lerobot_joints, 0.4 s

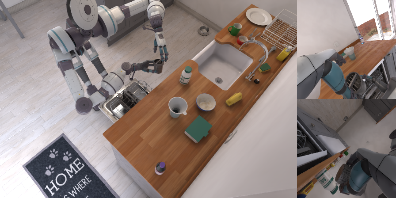R joints 99 19 -92 121 -16 -38 -24, 599 307 821, 87 47 15, -43 87 -25, 62, tips 22 15 153, 30 97 154, 6 98 154. L joints 2 86 50 135 80 -56 34, 581 330 946, 25 -19 -95, -92 26 -29, 119, tips 21 14 152, 30 -128 154, 6 -130 155. Torso joints 381. Base. Camera 1261 -491 2147, -33 36 -87, 67 74 5
{"right_j1.pos": 98.9, "right_j2.pos": 19.1, "right_j3.pos": -91.9, "right_j4.pos": 121.4, "right_j5.pos": -16.0, "right_j6.pos": -37.9, "right_j7.pos": -23.9, "right_grip.pos": 52, "right_thumb_x.pos": 22.1, "right_thumb_y.pos": 15.4, "right_thumb_z.pos": 153.2, "right_index_x.pos": 29.6, "right_index_y.pos": 97.0, "right_index_z.pos": 154.3, "right_middle_x.pos": 6.0, "right_middle_y.pos": 98.5, "right_middle_z.pos": 154.2, "left_j1.pos": 1.7, "left_j2.pos": 85.9, "left_j3.pos": 49.6, "left_j4.pos": 135.2, "left_j5.pos": 80.4, "left_j6.pos": -56.2, "left_j7.pos": 33.5, "left_grip.pos": 100, "left_thumb_x.pos": 21.1, "left_thumb_y.pos": 13.8, "left_thumb_z.pos": 151.8, "left_index_x.pos": 29.9, "left_index_y.pos": -128.4, "left_index_z.pos": 154.0, "left_middle_x.pos": 5.8, "left_middle_y.pos": -130.0, "left_middle_z.pos": 154.9, "t1.pos": 380.9, "forward.pos": 0.0, "left.pos": 0.0, "turn_left.pos": 0.0}

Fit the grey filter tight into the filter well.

{"right_j1.pos": 98.9, "right_j2.pos": 19.1, "right_j3.pos": -91.9, "right_j4.pos": 121.3, "right_j5.pos": -15.9, "right_j6.pos": -37.9, "right_j7.pos": -23.9, "right_grip.pos": 40, "right_thumb_x.pos": 22.7, "right_thumb_y.pos": 33.3, "right_thumb_z.pos": 151.2, "right_index_x.pos": 29.5, "right_index_y.pos": 84.5, "right_index_z.pos": 152.5, "right_middle_x.pos": 6.1, "right_middle_y.pos": 92.6, "right_middle_z.pos": 153.2, "left_j1.pos": 0.1, "left_j2.pos": 84.7, "left_j3.pos": 47.1, "left_j4.pos": 136.0, "left_j5.pos": 77.1, "left_j6.pos": -53.5, "left_j7.pos": 34.3, "left_grip.pos": 94, "left_thumb_x.pos": 21.2, "left_thumb_y.pos": 8.2, "left_thumb_z.pos": 153.2, "left_index_x.pos": 29.9, "left_index_y.pos": -123.4, "left_index_z.pos": 155.0, "left_middle_x.pos": 5.8, "left_middle_y.pos": -125.0, "left_middle_z.pos": 154.9, "t1.pos": 381.0, "forward.pos": -0.1, "left.pos": 0.2, "turn_left.pos": 0.0}
